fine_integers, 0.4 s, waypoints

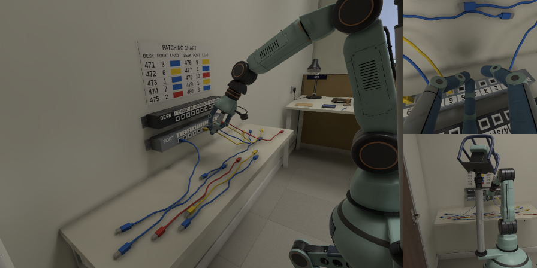R 493 54 147, 43 25 -87, 43 79 44, 15, tips 0 -8 146, 26 15 147, -8 5 147. Base. Camera 43 728 413, 57 -75 -33, -80 -59 -6
49327,5413,14684,7595,26267,5232,1548,0,-824,14633,2603,1513,14690,-758,461,14692,0,0,0

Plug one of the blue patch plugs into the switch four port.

46980,9750,13507,1730,28187,5947,1532,0,-760,14715,2589,1465,14691,-734,395,14624,5,1,0
